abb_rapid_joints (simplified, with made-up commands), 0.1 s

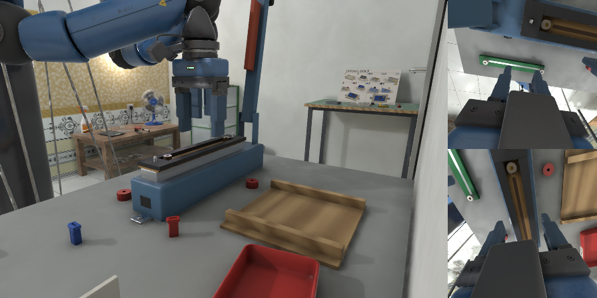R joints -17 5 103 0 -108 -51, 447 -103 126, 0 0 -100, 93 -38 0, 68. L joints -29 5 106 0 -111 6, 411 35 137, 0 0 -100, -38 -92 0, 40. Torso joints 759. Base. Camera 601 -612 224, -20 95 -25, 98 21 1
T_ROB_R: MoveAbsJ [-17.1,5.3,102.9,0.0,-108.3,-50.8], v10, fine, tool0;
T_ROB_R: g_MoveTo 68.2;
T_ROB_L: MoveAbsJ [-28.7,4.7,105.7,-0.2,-110.6,6.2], v10, fine, tool0;
T_ROB_L: g_MoveTo 40.2;
Set_torso [759.2];
Set_base [0.0,0.0,0.0];

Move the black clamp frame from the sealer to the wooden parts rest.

T_ROB_R: MoveAbsJ [-17.0,5.1,101.3,0.1,-106.5,-50.8], v80, fine, tool0;
Set_base [0.1,-0.1,0.0];
